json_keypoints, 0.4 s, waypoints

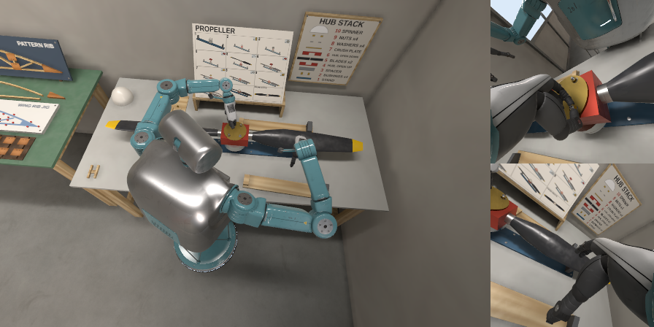R 451 -289 293, 0 0 -100, 97 26 0, 96, tips 15 -22 118, 21 115 118, 4 117 120. L 488 100 168, 0 0 -100, 56 83 0, 2, tips 17 -34 106, 18 -58 108, 7 -44 63. Base. Camera -155 -367 1199, 42 23 -88, 55 -83 4
{"right": {"points": [450.6, -289.3, 413.3, 394.7, -304.2, 293.2, 506.8, -274.1, 293.4], "thumb": [14.8, -22.4, 117.9], "index": [21.0, 115.5, 118.4], "middle": [4.1, 116.7, 119.6]}, "left": {"points": [487.9, 100.6, 288.3, 494.1, 109.3, 168.3, 482.0, 91.3, 168.3], "thumb": [17.5, -34.5, 105.9], "index": [18.3, -57.7, 108.2], "middle": [6.8, -44.5, 63.0]}, "base": [0.0, 0.0, 0.000]}

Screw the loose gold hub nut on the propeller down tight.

{"right": {"points": [450.5, -289.6, 413.3, 394.6, -304.4, 293.2, 506.7, -274.3, 293.4], "thumb": [14.9, -22.6, 117.8]}, "left": {"points": [485.3, 99.8, 288.3, 495.2, 102.8, 168.4, 476.1, 97.0, 168.3], "thumb": [19.0, -42.6, 101.6], "index": [20.4, -48.5, 103.0], "middle": [6.8, -44.0, 63.6]}, "base": [-0.2, 0.1, 0.000]}
